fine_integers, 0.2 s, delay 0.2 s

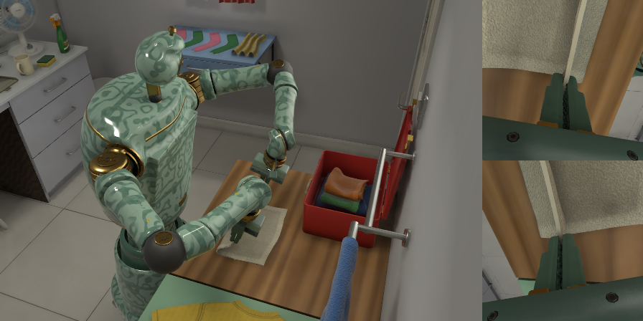R 412 -158 78, -30 2 -95, 95 -2 -30, 2. L 418 63 75, -30 -13 -94, -95 2 30, 3. Base. Camera 752 -948 1026, -29 74 -61, 94 34 -4
41211,-15822,7764,-20670,-20261,2970,250,41786,6309,7453,19973,-19967,-1713,275,0,0,0

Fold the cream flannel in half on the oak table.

42596,-15890,6693,-20537,-20129,3207,63,43202,6305,6317,19850,-19809,-1936,0,6,4,0
